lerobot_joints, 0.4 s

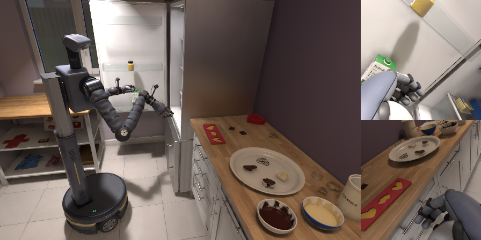R joints 9 41 -1 128 -7 -105 125, 495 -450 148, 76 -11 -64, -21 -97 -8, 65, tips 15 -12 123, 21 68 125, 4 67 125, -12 50 118, -25 51 106. L joints 29 30 -58 127 -37 -92 152, 542 126 163, 91 -36 -21, -37 -93 1, 57, tips 15 -11 125, 21 -83 125, 4 -83 125, -13 -83 122, -27 -85 109. Torso joints 768. Base. Camera -326 -1491 764, 59 67 -45, 76 -65 2
{"right_j1.pos": 8.5, "right_j2.pos": 40.6, "right_j3.pos": -0.6, "right_j4.pos": 128.5, "right_j5.pos": -6.5, "right_j6.pos": -105.3, "right_j7.pos": 124.9, "right_grip.pos": 67, "right_thumb_x.pos": 14.9, "right_thumb_y.pos": -12.2, "right_thumb_z.pos": 123.0, "right_index_x.pos": 21.2, "right_index_y.pos": 67.6, "right_index_z.pos": 124.9, "right_middle_x.pos": 4.1, "right_middle_y.pos": 67.4, "right_middle_z.pos": 125.1, "right_ring_x.pos": -12.0, "right_ring_y.pos": 50.0, "right_ring_z.pos": 118.4, "right_little_x.pos": -24.6, "right_little_y.pos": 50.5, "right_little_z.pos": 105.5, "left_j1.pos": 28.6, "left_j2.pos": 30.2, "left_j3.pos": -58.1, "left_j4.pos": 126.9, "left_j5.pos": -36.9, "left_j6.pos": -91.9, "left_j7.pos": 152.3, "left_grip.pos": 59, "left_thumb_x.pos": 14.9, "left_thumb_y.pos": -11.0, "left_thumb_z.pos": 124.6, "left_index_x.pos": 21.2, "left_index_y.pos": -83.0, "left_index_z.pos": 125.1, "left_middle_x.pos": 3.8, "left_middle_y.pos": -83.0, "left_middle_z.pos": 125.3, "left_ring_x.pos": -12.5, "left_ring_y.pos": -83.3, "left_ring_z.pos": 121.9, "left_little_x.pos": -27.4, "left_little_y.pos": -85.3, "left_little_z.pos": 109.3, "t1.pos": 767.9, "forward.pos": 0.0, "left.pos": 0.0, "turn_left.pos": 0.0}

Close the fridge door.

{"right_j1.pos": 8.5, "right_j2.pos": 40.6, "right_j3.pos": -0.5, "right_j4.pos": 128.5, "right_j5.pos": -6.5, "right_j6.pos": -105.2, "right_j7.pos": 124.9, "right_grip.pos": 68, "right_thumb_x.pos": 14.9, "right_thumb_y.pos": -12.3, "right_thumb_z.pos": 123.4, "right_index_x.pos": 21.2, "right_index_y.pos": 67.5, "right_index_z.pos": 124.9, "right_middle_x.pos": 4.1, "right_middle_y.pos": 67.4, "right_middle_z.pos": 125.1, "right_ring_x.pos": -12.0, "right_ring_y.pos": 50.0, "right_ring_z.pos": 118.4, "right_little_x.pos": -24.5, "right_little_y.pos": 50.4, "right_little_z.pos": 105.4, "left_j1.pos": 13.3, "left_j2.pos": 34.8, "left_j3.pos": -43.9, "left_j4.pos": 132.0, "left_j5.pos": -40.9, "left_j6.pos": -90.5, "left_j7.pos": 153.6, "left_grip.pos": 60, "left_thumb_x.pos": 14.6, "left_thumb_y.pos": -11.0, "left_thumb_z.pos": 124.5, "left_index_x.pos": 21.3, "left_index_y.pos": -83.1, "left_index_z.pos": 125.1, "left_middle_x.pos": 3.8, "left_middle_y.pos": -83.1, "left_middle_z.pos": 125.5, "left_ring_x.pos": -12.5, "left_ring_y.pos": -83.4, "left_ring_z.pos": 121.8, "left_little_x.pos": -27.7, "left_little_y.pos": -85.9, "left_little_z.pos": 109.5, "t1.pos": 768.1, "forward.pos": 0.0, "left.pos": 0.0, "turn_left.pos": 0.0}
